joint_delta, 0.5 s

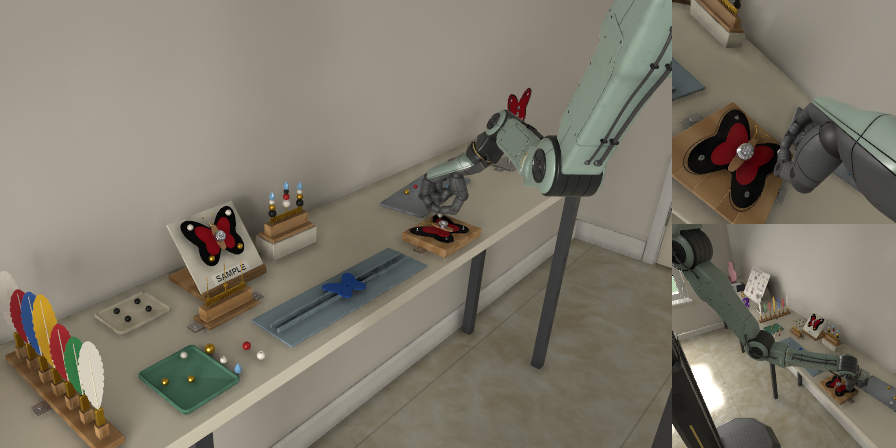R joints 43 24 64 32 -68 -61, 590 -325 33, 0 0 -100, 98 19 0, 0, tips 22 47 129, 25 64 131, 8 53 89, -13 49 80. Torso joints 753. Base. Camera -185 848 694, 62 -65 -45, -71 -70 3

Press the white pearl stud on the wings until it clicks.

R500508458509529480500t502514491i503486491m500500493r500500494 B500500500
